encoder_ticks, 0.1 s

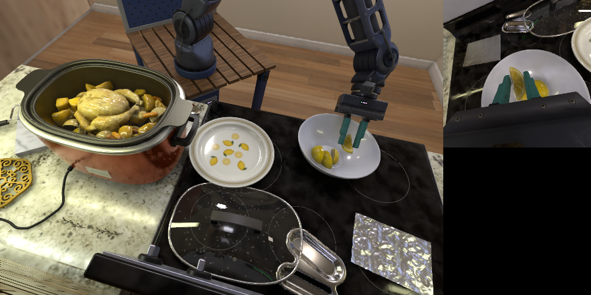R joints -23 27 -4 108 -66 45 -60, 884 23 119, 50 -54 -67, -76 -64 -5, 28. Camera 1030 -493 629, -48 32 -82, 51 86 4
1786,2355,1998,3276,1292,2565,1366,28

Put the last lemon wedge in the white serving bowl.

1787,2394,1985,3277,1257,2536,1413,25
